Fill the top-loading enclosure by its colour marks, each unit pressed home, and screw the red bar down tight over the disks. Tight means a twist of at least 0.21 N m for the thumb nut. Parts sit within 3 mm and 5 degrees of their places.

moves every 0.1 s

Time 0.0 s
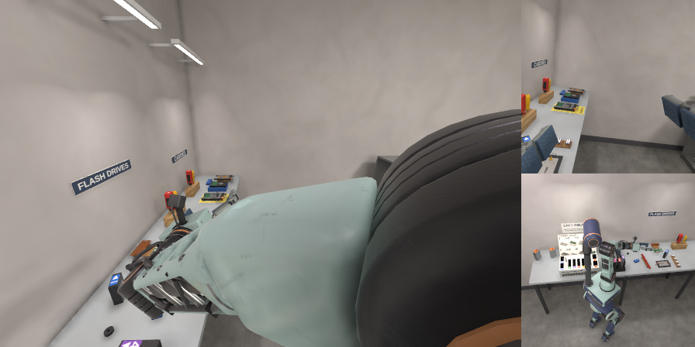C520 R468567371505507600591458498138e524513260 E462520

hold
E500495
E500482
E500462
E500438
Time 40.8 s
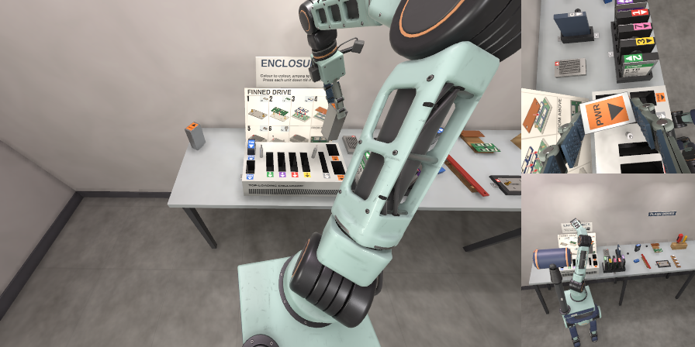C553 R570595392544590496509492401065e553514308 E491553

R532529504500517499500
R523536503500506499500
R512531500500501500500e511510508
R503521500
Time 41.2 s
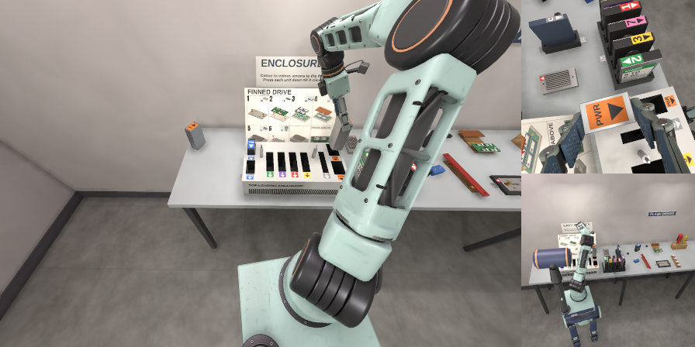C553 R579609393544589491498491400065e558521316 E491553

R500510500
hold
hold
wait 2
R500503501500499499500
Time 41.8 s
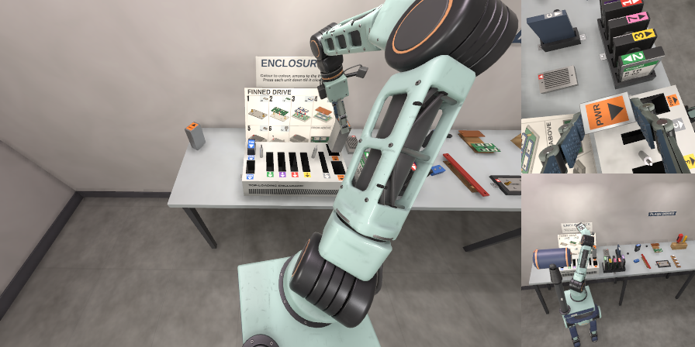C553 R579610393544590491498491400065e559522316 E491553

R500507503
R499509504
R499507504500500499500
R500507503
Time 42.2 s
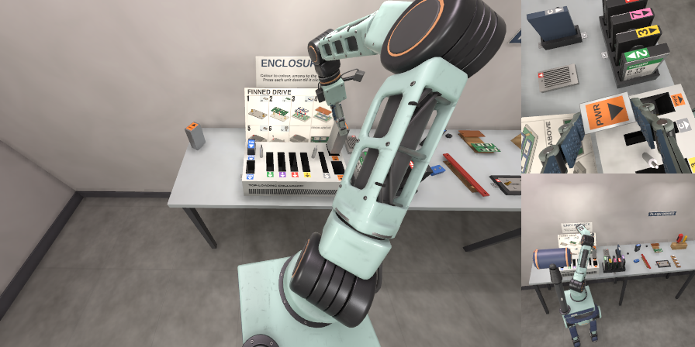C553 R579614395545589492499491400065e559523318 E491553

R500507502
R500508498502500500500
R499510495505500500500
R499514493507500500500
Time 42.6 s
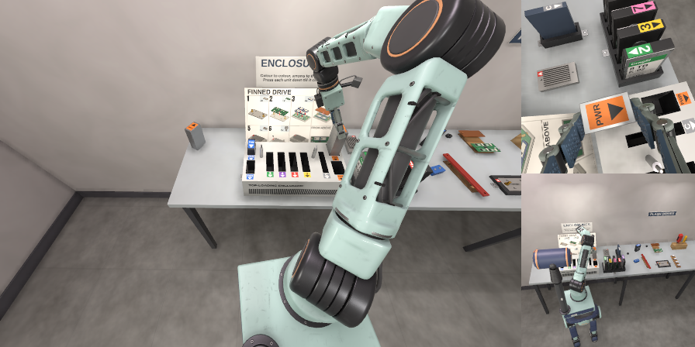C553 R579619394545589495499495400065e559523318 E491553

R499518494506500500500
R499521497
R500523499
R500525500
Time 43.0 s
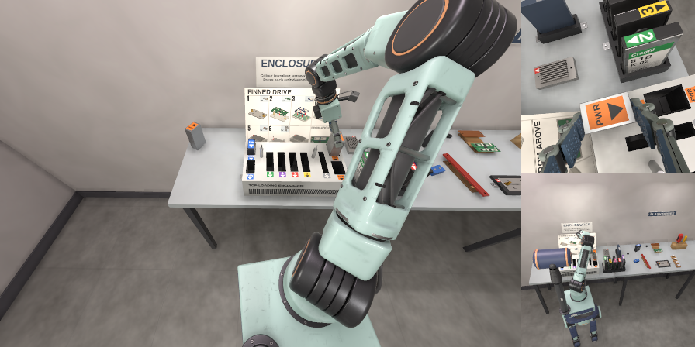C553 R579628393545589499499500400065e560523317 E491553

R499524499e506510509
R499519499
R500515500
R499512500
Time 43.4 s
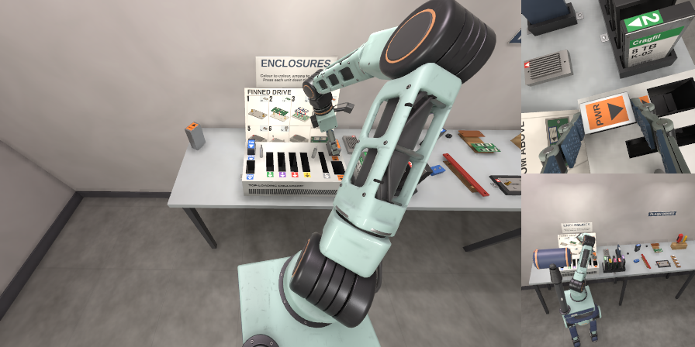C553 R579638393545589499499500400065e561527321 E491553

R499509499
R500513500
R500517500500500501500
hold
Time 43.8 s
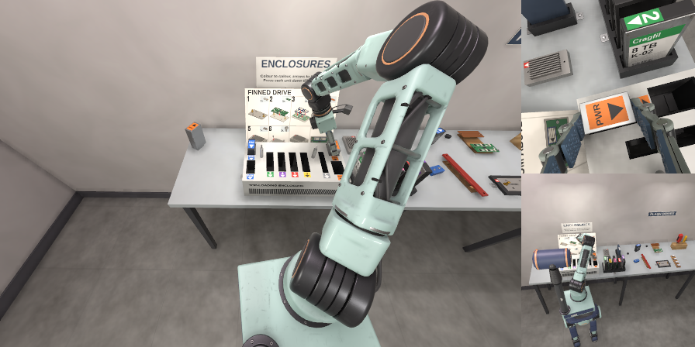C552 R579638394546589500499500400065e561528323 E491553

R499515500
R499507500
R500500500
R500498500
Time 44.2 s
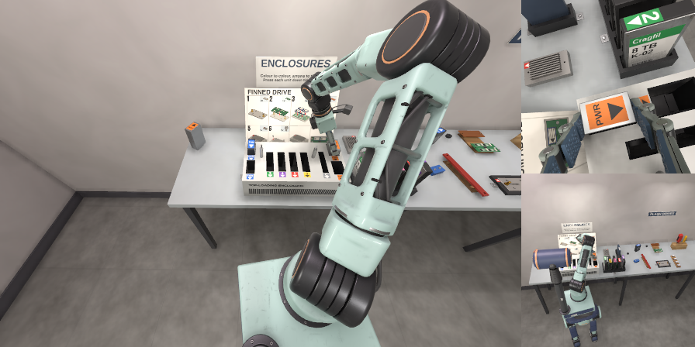C553 R579638393546589500499501400065e561527322 E491553

hold
hold
hold
R500499500500500501510
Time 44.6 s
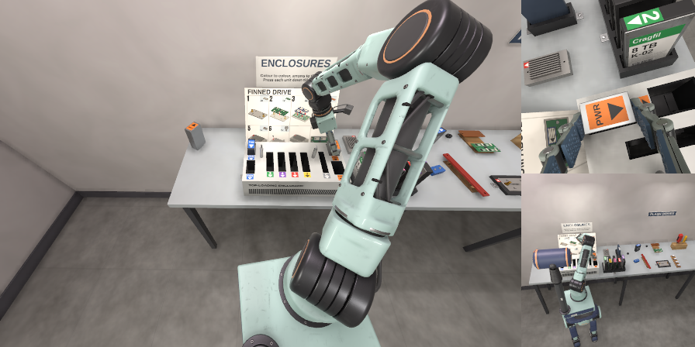C553 R579638393546589500499500400065e561527321 E491553

hold
hold
hold
R499499500
